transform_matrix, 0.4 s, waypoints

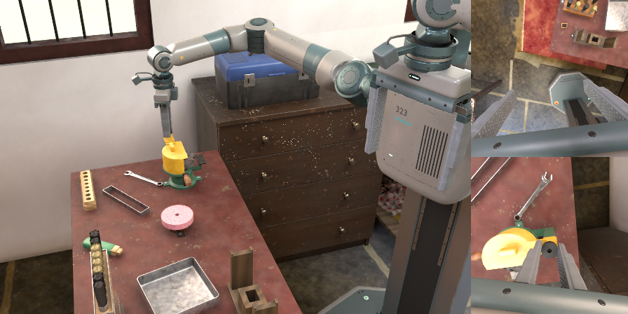R 403 -763 156, 0 0 -100, -61 -79 0, 29. L 501 202 546, 0 0 -100, 0 -100 0, 128. Base. Camera 1123 571 972, -51 -68 -52, -79 61 -1
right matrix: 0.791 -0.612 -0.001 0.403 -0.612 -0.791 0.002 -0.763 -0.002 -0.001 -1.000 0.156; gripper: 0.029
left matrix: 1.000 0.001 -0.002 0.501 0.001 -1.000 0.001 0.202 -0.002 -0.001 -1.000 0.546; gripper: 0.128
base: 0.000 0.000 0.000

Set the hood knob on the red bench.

right matrix: 0.886 -0.464 -0.004 0.401 -0.464 -0.886 0.004 -0.764 -0.006 -0.002 -1.000 0.173; gripper: 0.000
left matrix: 1.000 0.000 -0.001 0.501 0.000 -1.000 0.000 0.201 -0.001 0.000 -1.000 0.546
